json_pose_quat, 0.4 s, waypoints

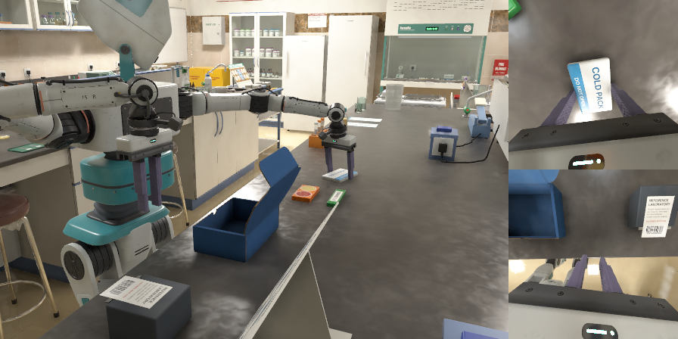R 382 -244 171, 0 0 -100, 0 -100 0, 30. L 492 683 16, 4 21 -98, -98 18 0, 84. Base. Camera 1097 -916 544, -51 81 -29, 84 54 0
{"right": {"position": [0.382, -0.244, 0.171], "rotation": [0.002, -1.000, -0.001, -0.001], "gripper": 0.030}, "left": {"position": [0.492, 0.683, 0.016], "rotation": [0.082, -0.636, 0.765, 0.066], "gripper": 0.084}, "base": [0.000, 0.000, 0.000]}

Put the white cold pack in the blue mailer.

{"left": {"position": [0.490, 0.677, 0.061], "rotation": [0.081, -0.636, 0.764, 0.067], "gripper": 0.072}}
